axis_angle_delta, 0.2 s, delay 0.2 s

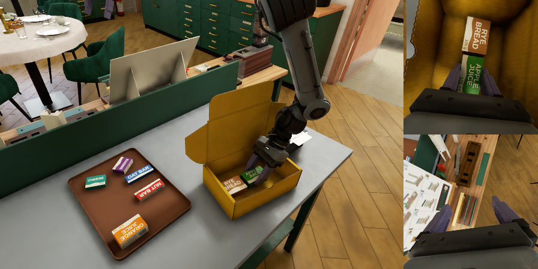R 571 -22 369, 20 46 -86, 95 -30 6, 94. L -105 486 27, 40 30 -87, 60 -80 0, 45. Base. Camera -7 1041 628, 10 -77 -63, -99 -13 0

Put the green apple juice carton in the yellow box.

left rotation: 0.52 0.83 0.20 0.1; gripper: 6.1
base: 0.0 0.0 0.0
